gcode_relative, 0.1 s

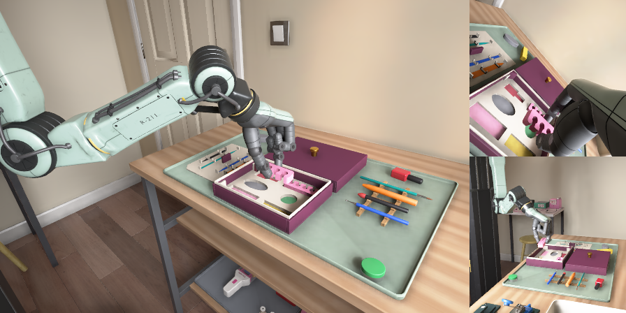R 544 -171 115, 11 -16 -98, 94 32 6, 12, tips 19 33 149, 21 76 151, 9 53 78, -14 51 69. Camera 206 -623 422, 42 79 -45, 86 -50 -7

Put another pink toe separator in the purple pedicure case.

G91 G1 X-8.2 Y17.7 Z-3.3 A-0.4 B4.2 C-0.4 S0.0
